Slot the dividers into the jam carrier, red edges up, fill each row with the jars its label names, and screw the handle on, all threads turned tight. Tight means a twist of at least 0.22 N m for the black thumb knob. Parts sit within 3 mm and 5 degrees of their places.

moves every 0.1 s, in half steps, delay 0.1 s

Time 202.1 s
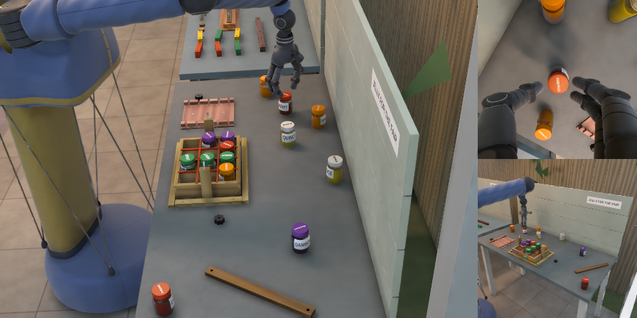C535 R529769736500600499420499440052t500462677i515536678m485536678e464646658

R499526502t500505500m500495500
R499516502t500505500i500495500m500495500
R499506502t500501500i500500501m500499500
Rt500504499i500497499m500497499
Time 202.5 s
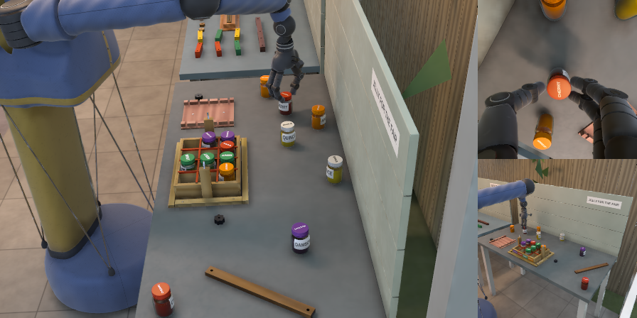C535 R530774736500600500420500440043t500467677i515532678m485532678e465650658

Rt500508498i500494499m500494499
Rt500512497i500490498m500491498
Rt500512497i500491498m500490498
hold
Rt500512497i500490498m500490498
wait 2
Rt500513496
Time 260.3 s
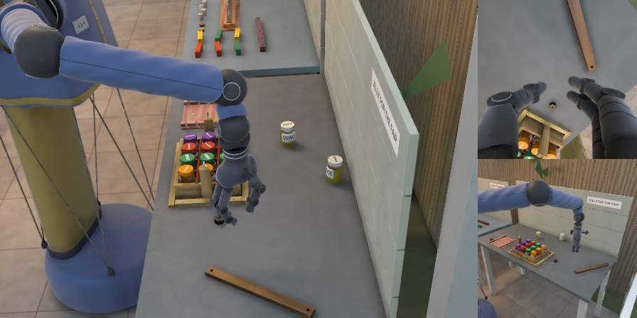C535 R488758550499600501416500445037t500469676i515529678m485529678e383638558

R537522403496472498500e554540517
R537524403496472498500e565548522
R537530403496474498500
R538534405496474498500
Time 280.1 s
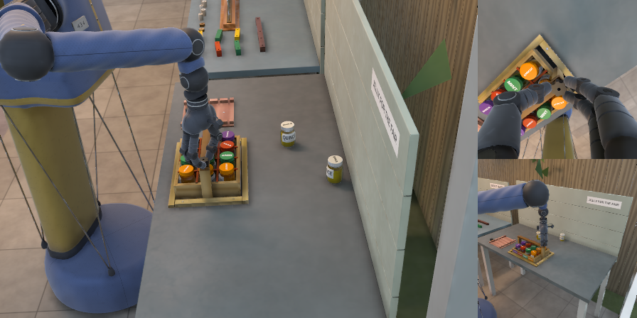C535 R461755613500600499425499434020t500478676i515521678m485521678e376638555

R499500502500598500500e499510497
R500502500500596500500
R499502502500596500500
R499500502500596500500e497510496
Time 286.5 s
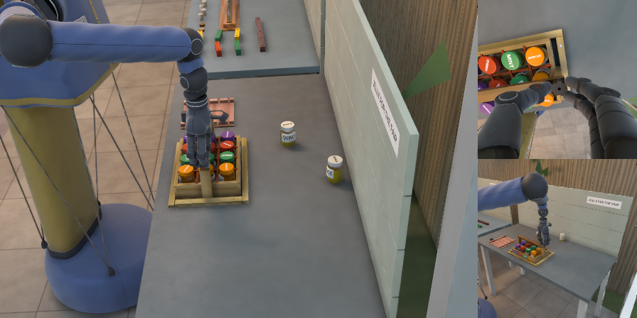C535 R460755613500600500469500405020t500479677i515523678m485522678e376631558

R502498501498594499500
R502498501500594500500e498512495
R500498500500594500500m500492498
R500498500500594500500e499508497
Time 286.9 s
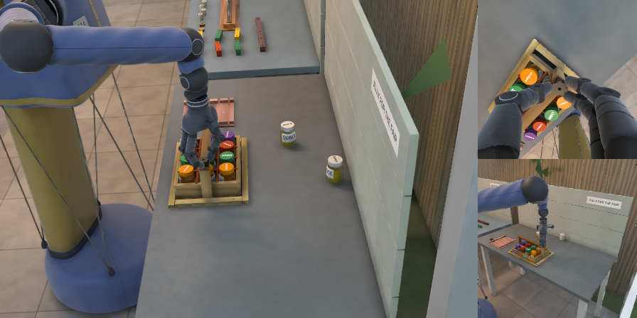C535 R461755613500600500414500449020t500479677i515522678m485522678e376633557

R500498500500594500500
R500498500500594500500
R498500499500596500500e497512496
R498498499500596500500
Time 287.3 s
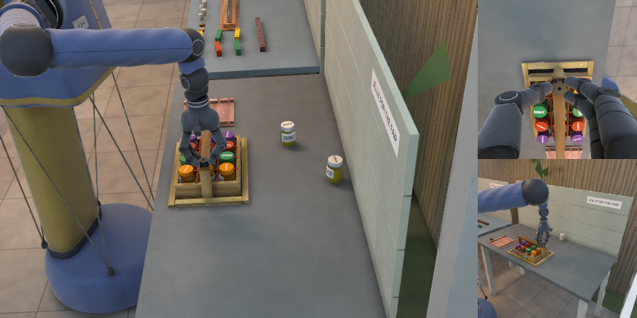C535 R461755612500600500402500518020t500479677i515523678m485522678e376636556

R498498499500594500500
R497500501500594500500e498506499
R497498501499594502500
R497498501499594502500
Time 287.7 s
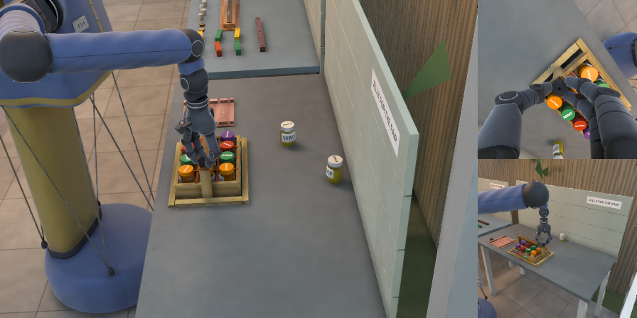C535 R461755612500600500438500579020t500479677i515522678m485522678e375637555

R497500501498594499500
R497498501498594499500e495508496
R496498503500596500500
R496500503500596500500e495510496
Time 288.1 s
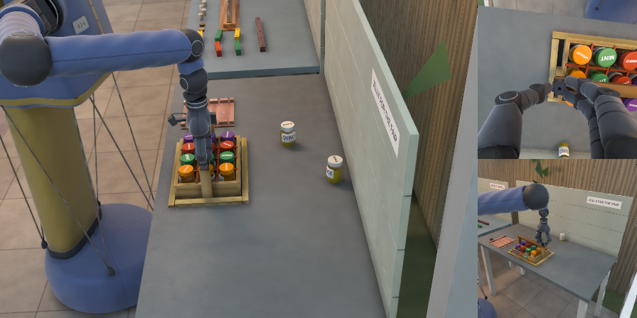C535 R460755611500600499505501600020t500479677i515523678m485522678e375640554

R496500503500594500500
R496498503500594500500e496506498
R496498503500594500500
R497500505500594500500
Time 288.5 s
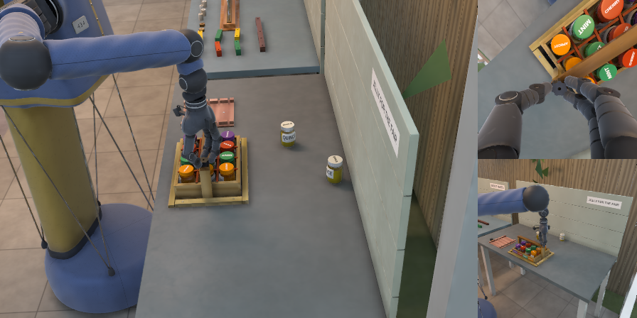C535 R460755612499600500570501571020t500479677i515522678m485521678e374642554

R497500505500596500500t500506498i500495499m500495499e499508497
R497498505500596500500t500502500i500499500m500499500
R498500504500594500500t500499500i500501500m500501500
R498500504500594500500t500498500i500503500m500502500e498506499
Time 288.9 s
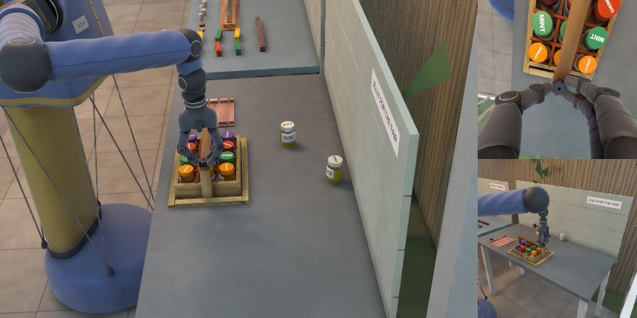C535 R459755612500600500600500507021t500478677i515523679m485522678e374643553

R500500504500592500500t500497500i500504500m500504500
R500500504500562500500t500494500i500505500m500505500
R498498504500524500500i500502500m500503500
hold
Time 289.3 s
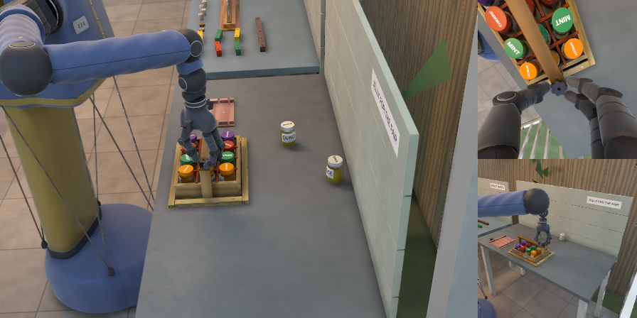C535 R460755613500600500585500448029t500474677i515527679m485526679e374645553

hold
R499500502500496500500
R499500502500468500500
R497498501500430500500e498496499
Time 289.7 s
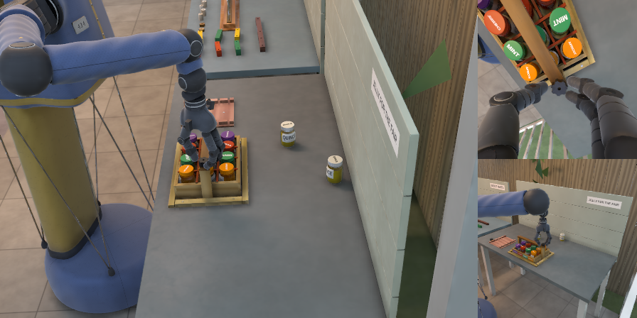C535 R459755613500600500585500447033t500471677i515527679m485527679e374645553

R497498501500410500500
R497498501500406500500e501490503
R500500500500404500500
R500498500500404500500e501490503
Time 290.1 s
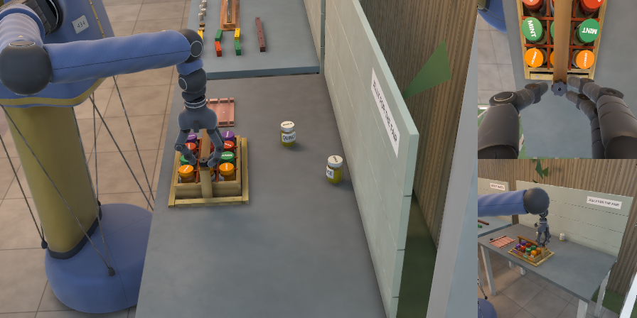C535 R459755612499600500600501505033t500471677i515527679m485527679e374644553

R500498500500406500500
R499498502498406499500e503488504
R499500502498406499500
R501498503500406500500
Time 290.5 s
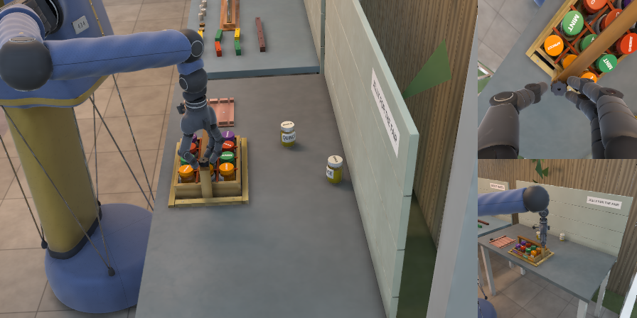C535 R460755612499600500571501570033t500471677i515527679m485527679e374642554

R502498501500406500500e503490504
R502498501500406500500
R501498503500406500500
R500498504500404500500e503490504
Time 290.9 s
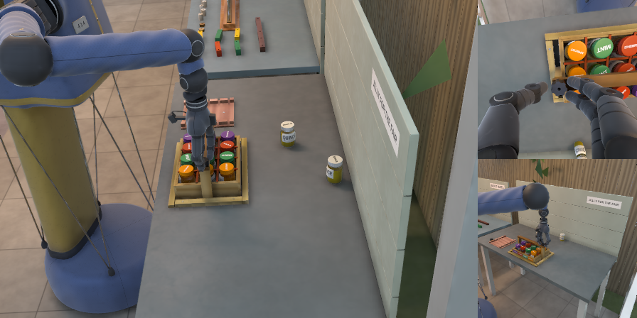C535 R460755612499600499507501600033t500471677i515527679m485527679e375640555

R500498504500404500500
R502498505501406498500
R501498503501406498500e497492501
R501498503498406499500
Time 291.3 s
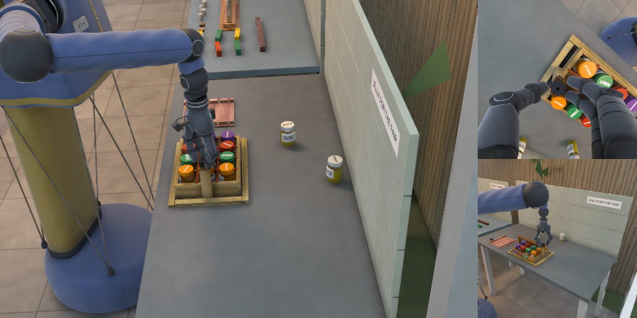C535 R461755612499600500439500579033t500471677i515527679m485527679e375638555

R502498505498406499500e505488504
R499500506500406500500
R497498505500406500500e499490502
R498498504500406500500
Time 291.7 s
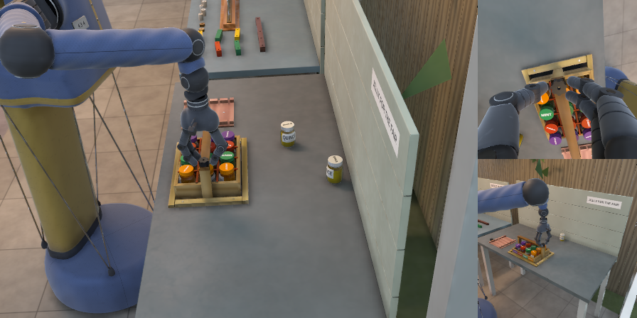C535 R461755613500600499402500520033t500471677i515527679m485527679e376636556

R498498504500406500500e499490502
R497500505500404500500
R497498505501404498500e498488504
R497498505501406498500
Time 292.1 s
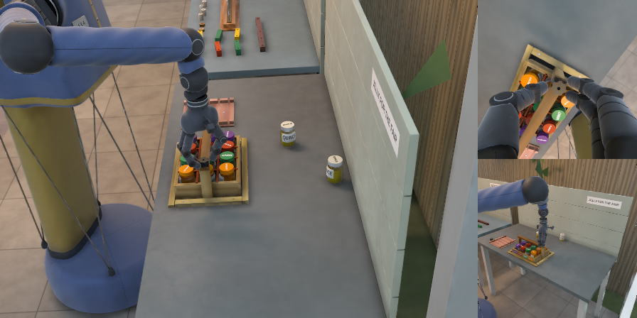C535 R461755613500600499414499450033t500471677i515527679m485527679e376633557

R496498503500406500500t500506500i500494500m500494500
R496498503500406500500e500488504
R498498504500418500500t500506500i500494500m500494500
R498498504500454500500t500506499i500498499m500498499
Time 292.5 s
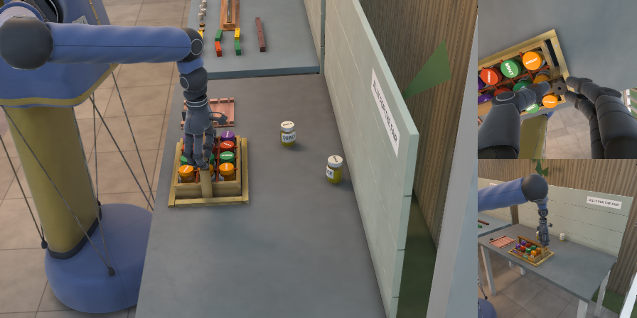C535 R460755613500600500468500405025t500475677i515524679m485523679e376630558

R498498504500486500500t500506499
Rt500502499i500496499m500496499
Rt500505498i500492498m500493498
R501498503500512500500t500508497i500489497m500490497
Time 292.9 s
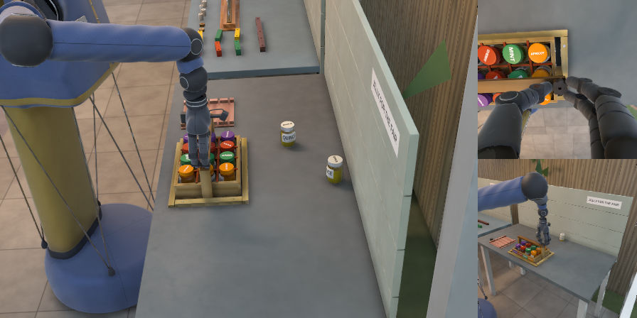C535 R460755613500600500489500401022t500479677i515525679m485523678e376630558

R501498503500548500500t500510497i500489497m500490497
R503498504498580499500e501506498
R504498502498594499500
R504498502500596500500t500509496
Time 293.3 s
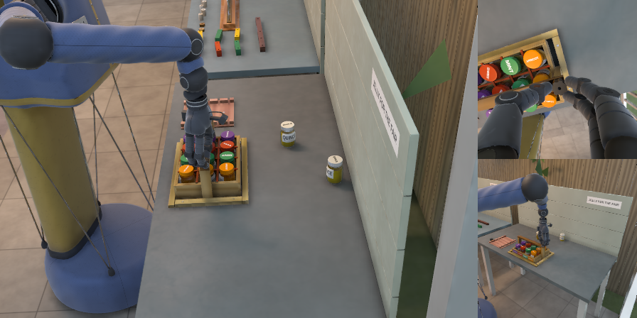C535 R460755613500600500457500410020t500479677i515523679m485521678e376631558

R504498502500596500500e498512495
R502498501500596500500
R502498501500594500500e499508497
R503496499500594500500
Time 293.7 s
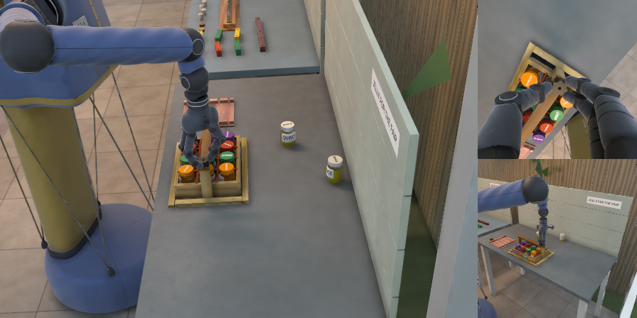C535 R461755613500600500408499461020t500479676i515523679m485521678e376634557

R503496499498596499500
R501498498498596499500e499510497
R498496499500594500500
R498496499500594500500
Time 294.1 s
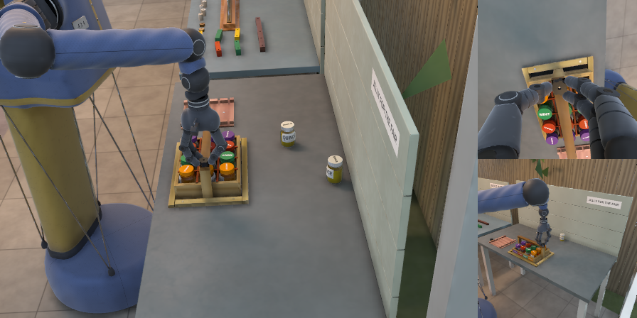C535 R461755612500600499405500532020t500479676i515523679m485521678e376636556

R498498499500594500500e495510496
R498496499498596499500
R496496498498596499500
R496496498500594500500e492512494
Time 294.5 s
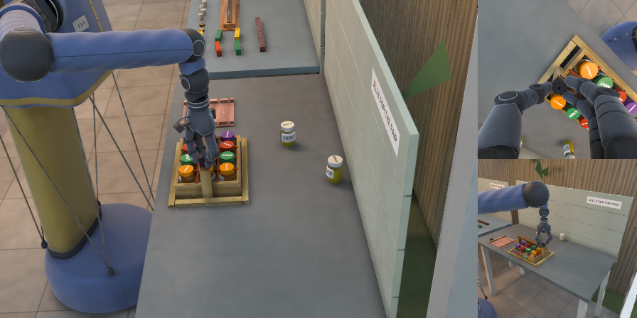C535 R461755612500600499450500586020t500479676i515523679m485521678e376638555

R496496500500594500500
R496496500500594500500e496506498
R495496502500594500500
R495496502500594500500
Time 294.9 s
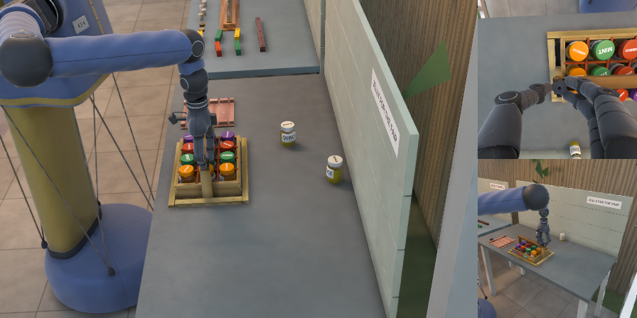C535 R461755611500600500519500598020t500479676i515523679m485521678e374640554

R495496502500596500500e498508499
R494496504499596502500
R496496505499594502500
R496496505500594500500t500507498i500493498m500493498e496506498
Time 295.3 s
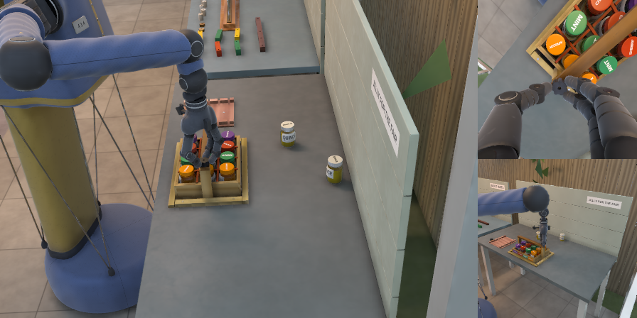C535 R460755612499600500579501561020t500479676i515523679m485521678e374642554

R496496505500594500500t500502499i500498499m500498499
R496496505500594500500t500499500i500501500m500501500
R497496505500596500500t500498500i500502500m500502500e497508496
R497498505500594500500t500497500i500503500m500503500
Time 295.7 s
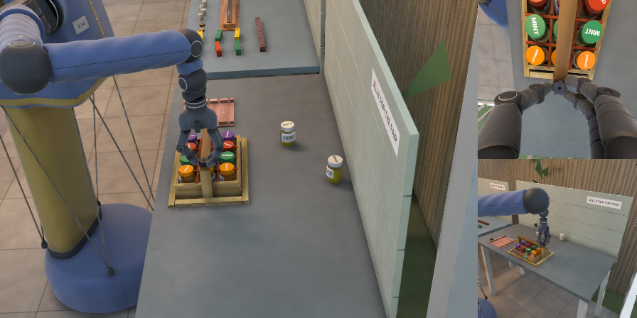C535 R459755612499600500600501494022t500478677i515524679m485522679e373645553

R499498506500570500500t500496500i500504500m500504500
R498500504500532500500t500495500
Ri500502499m500502499
Ri500500499
